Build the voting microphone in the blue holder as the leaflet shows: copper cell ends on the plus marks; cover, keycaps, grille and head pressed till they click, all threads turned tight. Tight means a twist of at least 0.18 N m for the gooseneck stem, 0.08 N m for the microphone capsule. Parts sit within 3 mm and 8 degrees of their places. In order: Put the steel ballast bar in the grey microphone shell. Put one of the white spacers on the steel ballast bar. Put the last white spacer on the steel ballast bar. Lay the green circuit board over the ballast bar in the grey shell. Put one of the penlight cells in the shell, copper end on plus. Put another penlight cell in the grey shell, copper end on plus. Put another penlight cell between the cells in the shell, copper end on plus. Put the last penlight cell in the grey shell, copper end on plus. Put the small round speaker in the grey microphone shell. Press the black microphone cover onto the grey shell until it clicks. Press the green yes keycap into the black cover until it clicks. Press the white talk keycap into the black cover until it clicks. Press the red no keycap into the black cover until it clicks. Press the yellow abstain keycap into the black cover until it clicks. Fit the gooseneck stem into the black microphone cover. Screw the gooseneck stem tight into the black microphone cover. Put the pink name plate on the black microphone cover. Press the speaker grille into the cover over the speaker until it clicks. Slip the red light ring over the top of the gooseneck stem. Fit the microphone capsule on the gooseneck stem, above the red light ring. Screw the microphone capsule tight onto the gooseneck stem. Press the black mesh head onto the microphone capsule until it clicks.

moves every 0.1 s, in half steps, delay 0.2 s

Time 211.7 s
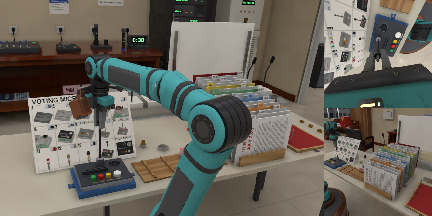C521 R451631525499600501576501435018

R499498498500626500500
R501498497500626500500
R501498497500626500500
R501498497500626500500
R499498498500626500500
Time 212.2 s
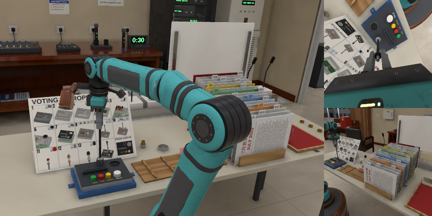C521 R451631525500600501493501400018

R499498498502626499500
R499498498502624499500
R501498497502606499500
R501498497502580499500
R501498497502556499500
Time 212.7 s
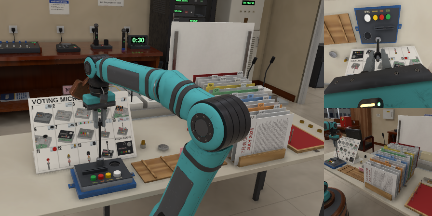C521 R451631525501600500412501452018

R501498497502546499500
R501498497500542500500
R499498498500542500500
R499498498499552498500
R499498498500580500500
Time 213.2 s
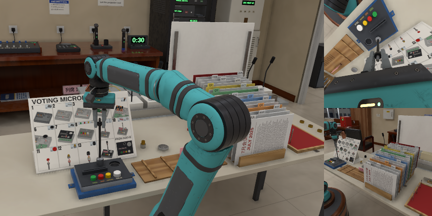C521 R451631525501600500400501501018

R501498497500610500500
R501498497500626500500
R501498497499626498500
R499498498499600498500
R499498498499570498500
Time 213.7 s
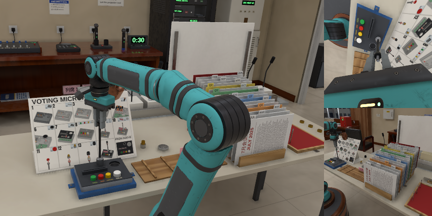C521 R451631525500600500423500564018

R499498498499550498500
R499498498500544500500
R499498498500542500500
R499498498500542500500
R499498498500562500500
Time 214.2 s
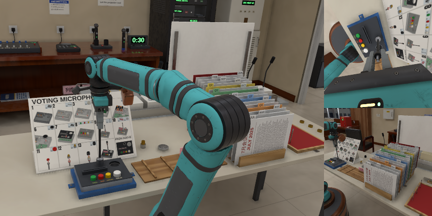C521 R451631525500600500473501596018

R501498497500592500500
R501498497500608500500
R501498497500602500500
R500498500500576500500
R500498500500540500500
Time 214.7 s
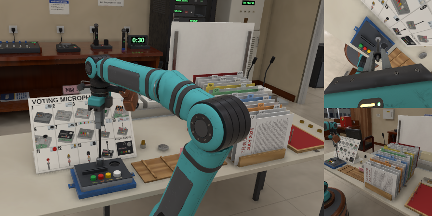C521 R451631525500600500530500595018

R500498500500514500500
hold
hold
R501498497500500500510
R501498497500500500508
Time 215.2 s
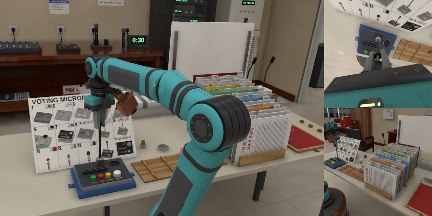C521 R451631525500600500560501580018

hold
hold
R500498500500492500500
R500498500500454500500
R499498498500410500500
R499498498500378500500
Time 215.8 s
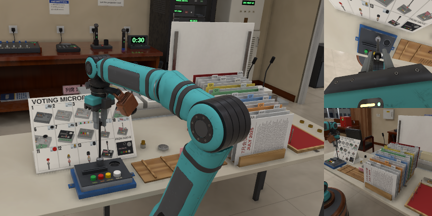C521 R451631525500600499559501581026

R499498498500370500500
R499500498500368500500
R499500498500368500500
R499498498500368500500
R501498497500370500500
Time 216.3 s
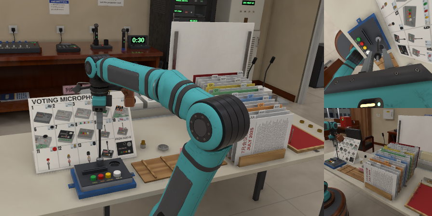C521 R451631525500600499476501597026

R501498497501370502500
R501498497501370502500
R499498498501368502500
R499498498500368500500
R501498497500370500500
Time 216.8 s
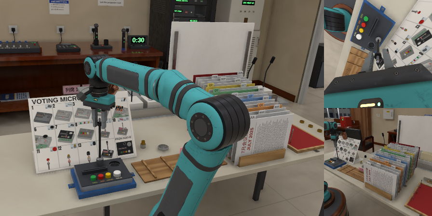C521 R451631525501600500404501528026

R501498497500372500500
R501498497501374502500
R501500497500374500500
R501498497498376501500
R502498499498376501500
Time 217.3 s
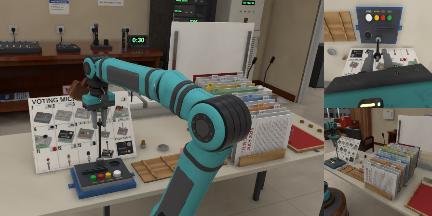C521 R451631525501600501427502431026

R502498499498376501500
R502498499500374500500
R501498497500374500500
R501498497500384500500
R499498498500400500500
